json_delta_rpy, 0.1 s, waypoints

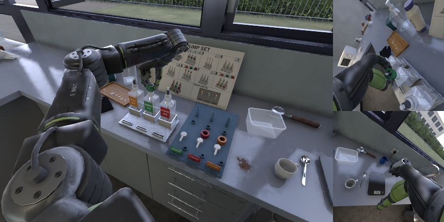R 585 -108 372, 0 0 -100, 100 0 0, 96, tips 15 -12 123, 21 106 124, 4 106 125, -13 107 122, -28 104 102. L 436 564 198, -21 -5 -98, 18 -98 1, 29, tips 15 -26 124, 24 -70 125, 6 -70 125, -10 -43 56, -22 -42 51. Base. Head 48 41. Camera 80 65 579, 50 56 -66, 74 -67 0

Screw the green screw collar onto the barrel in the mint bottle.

{"right": {"position": {"x": 0.0, "y": 0.3, "z": -0.1}, "rotation": {"roll": 0.1, "pitch": 0.0, "yaw": 0.0}}, "left": {"position": {"x": 4.8, "y": 0.1, "z": -3.3}, "rotation": {"roll": -1.5, "pitch": 4.8, "yaw": 0.0}, "grip": 0.14, "thumb": {"thumb_x": 2.2, "thumb_y": -27.2, "thumb_z": -10.0}, "index": {"index_x": -2.0, "index_y": 14.9, "index_z": -4.1}, "middle": {"middle_x": -1.2, "middle_y": 15.1, "middle_z": -5.3}, "ring": {"ring_x": -0.1, "ring_y": -0.2, "ring_z": -0.1}, "little": {"little_x": 0.3, "little_y": 0.0, "little_z": -0.1}}, "base": {"forward": -0.3, "left": -0.2, "turn_left": -0.1}, "head": {"pan": -0.9, "tilt": 0.1}}
